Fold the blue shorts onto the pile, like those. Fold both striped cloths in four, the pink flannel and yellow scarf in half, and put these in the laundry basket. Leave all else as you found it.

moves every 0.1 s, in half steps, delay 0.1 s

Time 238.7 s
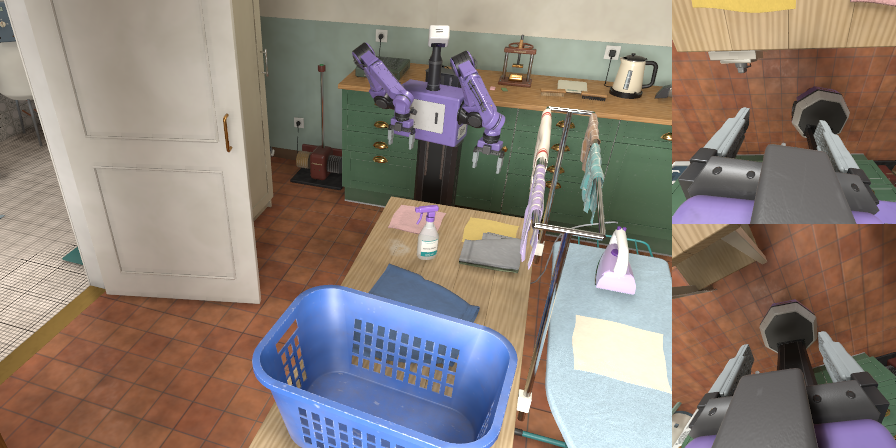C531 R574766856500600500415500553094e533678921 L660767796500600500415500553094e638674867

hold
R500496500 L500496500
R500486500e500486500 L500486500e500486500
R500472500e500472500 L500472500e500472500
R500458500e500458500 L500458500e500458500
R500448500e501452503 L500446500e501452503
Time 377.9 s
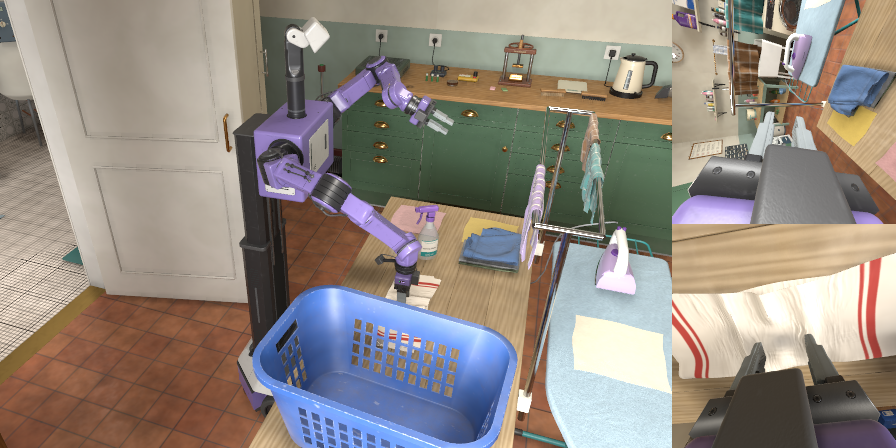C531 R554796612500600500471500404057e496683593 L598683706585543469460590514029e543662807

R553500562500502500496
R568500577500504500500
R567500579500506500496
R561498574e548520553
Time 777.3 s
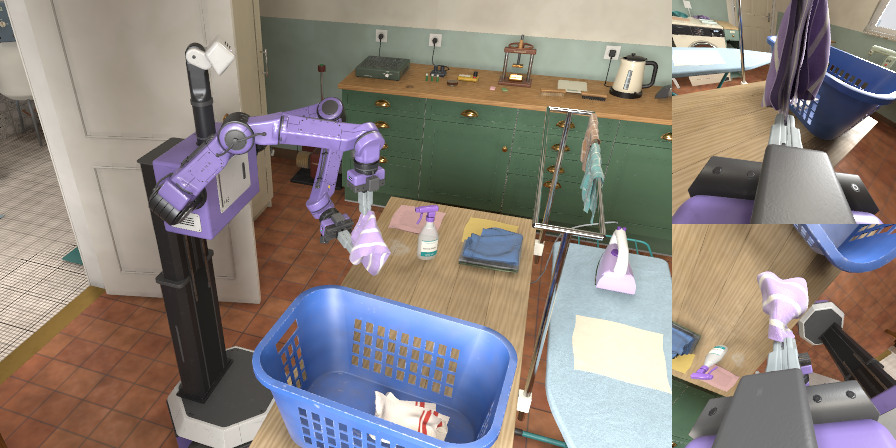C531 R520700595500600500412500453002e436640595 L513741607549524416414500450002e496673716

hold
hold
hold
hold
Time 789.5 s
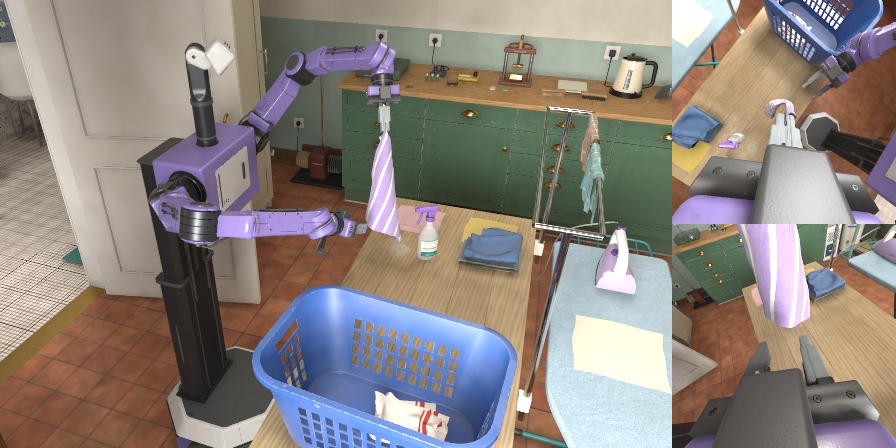C531 R516724615552548570580500440043e419670534 L536660645507586450401500487002e470635724

R494504508502510496500 L496498500500462500500
R494504508501510498500 L496498500500462500500
R494502508503510499500 L496498500500462500500
R494504508503510499500 L496500500500460500500
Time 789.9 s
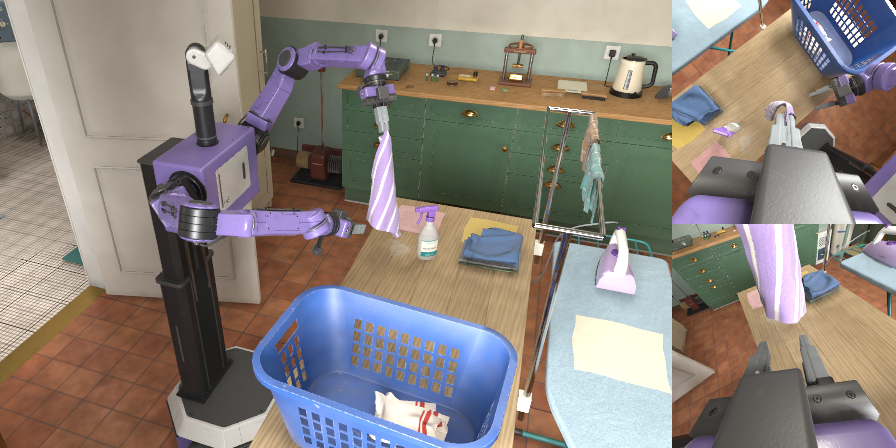C531 R515725616558546567576499435043e419668534 L535660645520586454408500460002e462630724

R496504509503510497500 L496500500500460500500
R496504509502510496497 L496500500500460500500
R496504509501510498497 L496500500500458500500
R498502510503510499500 L496498500500458500500
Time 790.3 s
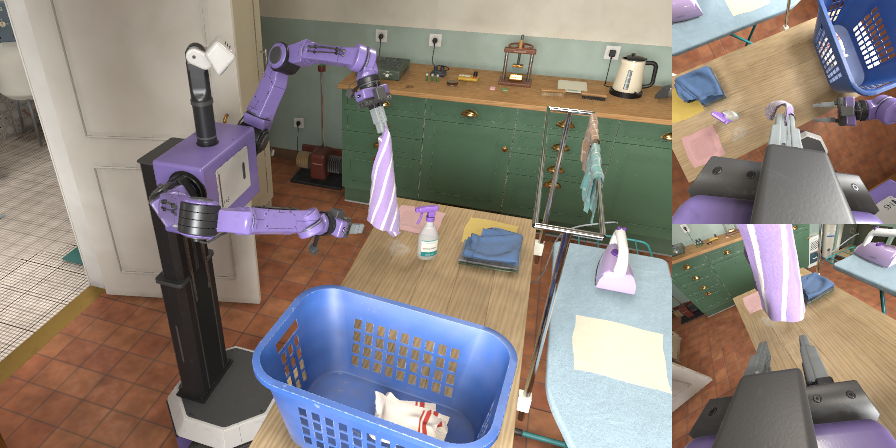C531 R514725618562544565572500431040e419667535 L535660645530586459419500441002e457627723

R499502511503510499500 L494498499500458500500
R498504508503512497500 L496498500500456500500e470484471
R498504508502512496500 L496500500502456501500e480490477
R500504509502512496500 L496500500502456501500e490496482
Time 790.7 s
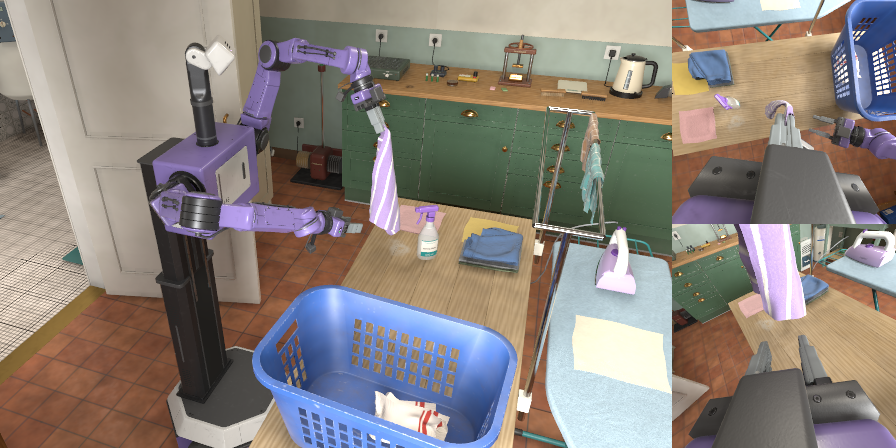C531 R513726620568542560566500425040e421664537 L534660645541586471442500419002e449622716

R502504510503510499500 L496500500500456500500e491496481
R504502511503510499500 L496500500500456500500e491496476
R502504510502510496500 L496500500500456500500e489496471
R503504508502512496497 L494500499500456500500
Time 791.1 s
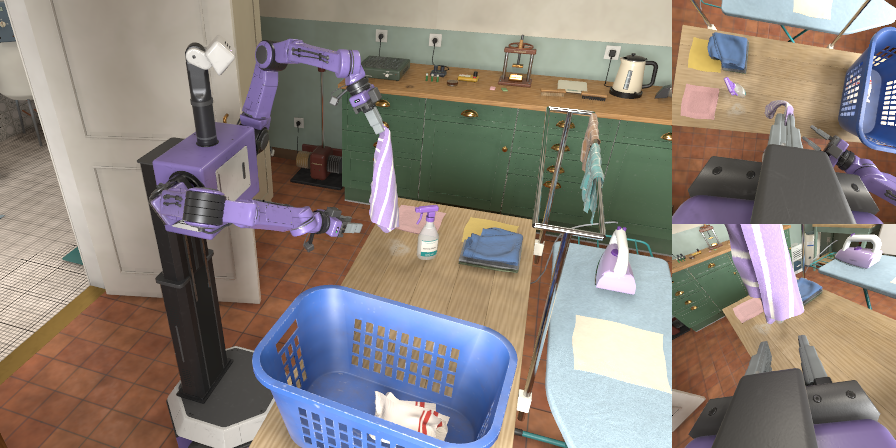C531 R514727621572541557562500421040e422663539 L533660645546587482464500407002e448622713

R503504508502510496500 L494500499500456500500e485496460
R502502510501510498500 L494500499500456500500
R504502511502510496500 L496500500501458498500
R503502512502510496500 L497500501501458498500
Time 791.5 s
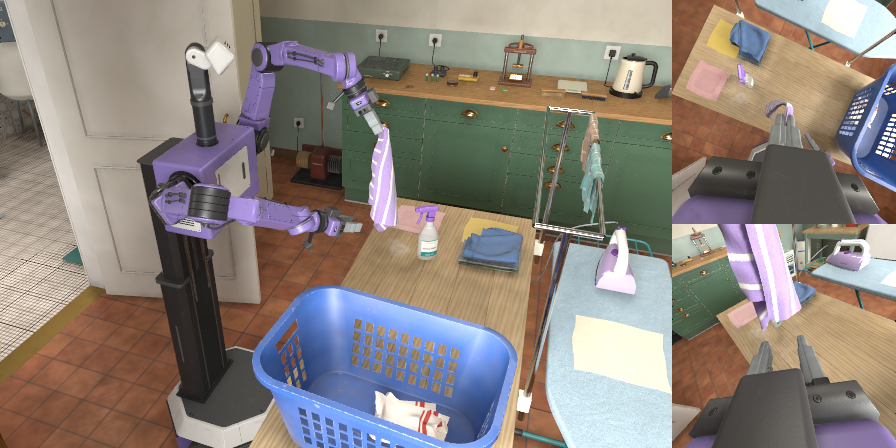C531 R514727623577539551556500417037e426661542 L532660645550587497495500400002e444621704

R504504511502510496500 L496500500500458500500
R503504512501510498497 L496500500500458500500
R506504511501510498500 L496500500500460500500
R505502513502510496500 L496500500500460500500e504512458
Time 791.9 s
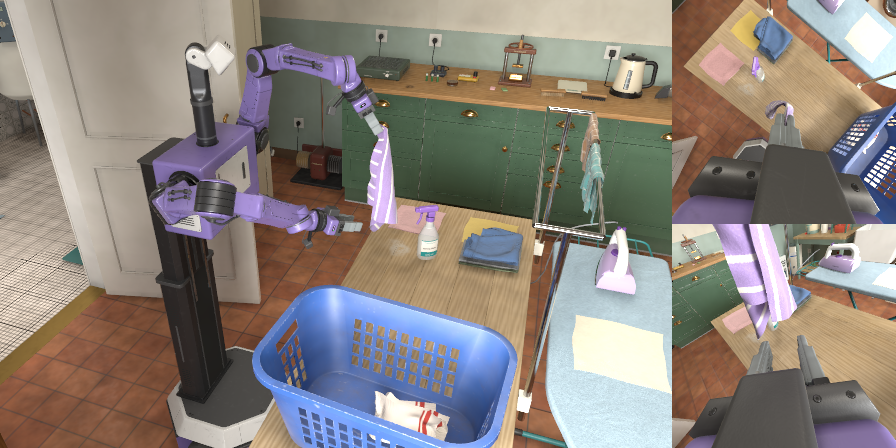C531 R515728625581537546550499413034e429660546 L531660645549587511522500402002e442622694

R506502511502510496500 L496498500500460500500e513514466
R506502511502508496500 L496500500500460500500e521514472
R506502511501508498500 L497500501500462500500e524514476
R506502511501508498500 L497500501500462500500e527514479
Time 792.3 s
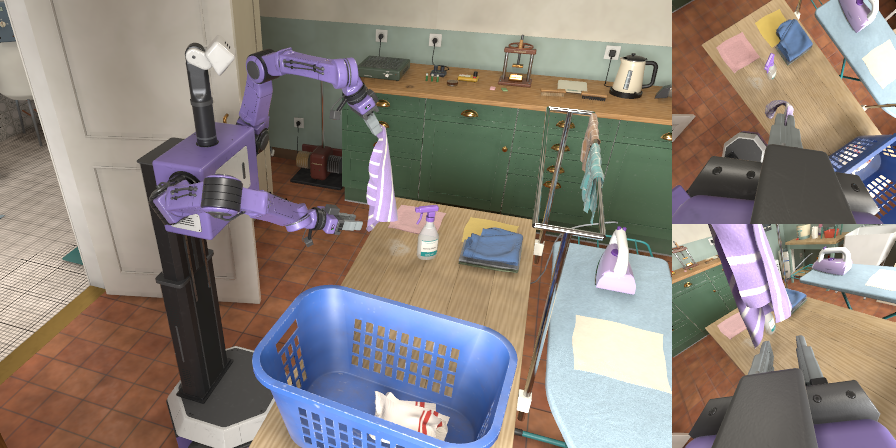C531 R516728628584534542545499411034e432660549 L530660645544587523546500411002e445625688

R506502511501510498500 L496500500500464500500e527516479
R506502511502510496497 L496500500500464500500e529518480
R505500513502508496500 L496500500500464500500e529520480
R508500512502508496500 L497500501500464500500e530520478
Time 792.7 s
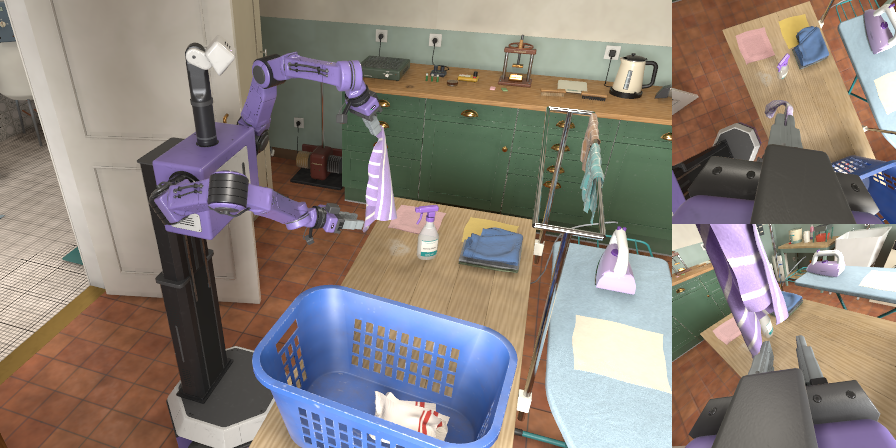C531 R517729629587533538540499408032e435659552 L530660645539587532563500423002e449627685

R508500512501508498500 L497500501500464500500
R507502510503508499500 L497500501500466500500
R503502508 L497500501501478498500
R501500503
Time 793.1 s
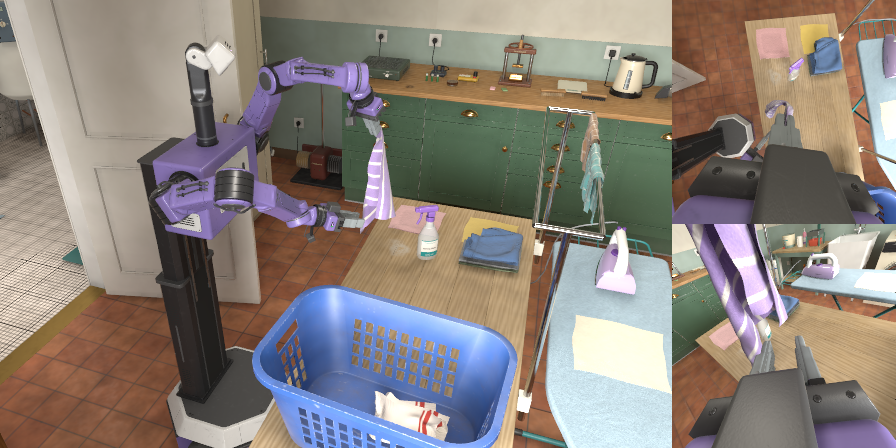C531 R519729632589531533535500406031e438659556 L529660645530587540581500441002e454631680

L498498499500498500500
hold
hold
hold
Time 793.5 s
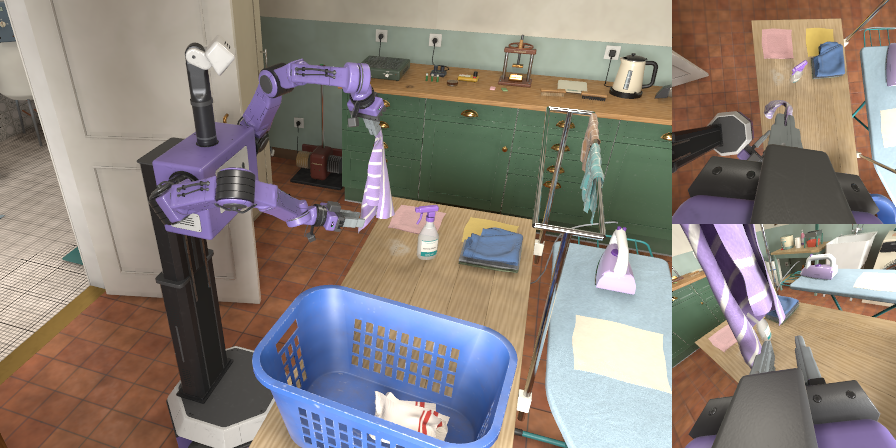C531 R519729632589531533535500406031e438659556 L529660645529587541582500443002e454632679

hold
hold
hold
hold
